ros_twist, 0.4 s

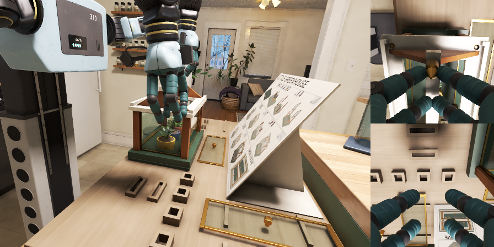R 486 -226 193, 17 1 -99, 1 100 1, 25, tips 19 -20 131, 19 21 131, -19 21 131, -19 -21 131. L 429 82 256, -4 0 -100, 100 0 -4, 9, tips 19 12 130, 19 -13 130, -19 -7 130, -19 7 130. Base. Camera 591 -596 295, -19 93 -30, 97 22 7

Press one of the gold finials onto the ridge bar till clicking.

right_twist: {linear: {x: 0.000, y: 0.000, z: 0.000}, angular: {x: 0.00, y: 0.00, z: 0.00}}
right_gripper: {position: 0.025}
right_thumb: {thumb_x: 0.000, thumb_y: 0.000, thumb_z: 0.000}
right_index: {index_x: 0.000, index_y: 0.000, index_z: 0.000}
right_middle: {middle_x: 0.000, middle_y: 0.000, middle_z: 0.000}
right_ring: {ring_x: 0.000, ring_y: 0.000, ring_z: 0.000}
left_twist: {linear: {x: 0.000, y: 0.000, z: 0.000}, angular: {x: 0.00, y: 0.00, z: 0.00}}
left_gripper: {position: 0.024}
left_thumb: {thumb_x: 0.000, thumb_y: 0.014, thumb_z: 0.004}
left_index: {index_x: 0.000, index_y: -0.012, index_z: 0.003}
left_middle: {middle_x: 0.000, middle_y: -0.027, middle_z: 0.003}
left_ring: {ring_x: 0.000, ring_y: 0.027, ring_z: 0.003}
cmd_vel: {linear: {x: 0.000, y: 0.000}, angular: {z: 0.000}}
